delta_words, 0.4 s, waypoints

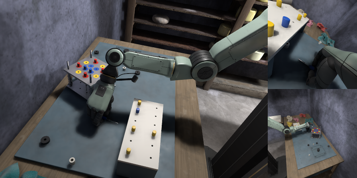R -59 602 481, 0 100 0, -40 0 -92, 12, tips 22 35 129, 24 78 130, 8 52 90, -13 49 79. Base. Camera 1493, 8 66 75, 99 -12 0

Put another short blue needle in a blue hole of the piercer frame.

R right 0 close 8t500505500i500493500m500500500r500500499 B500500500
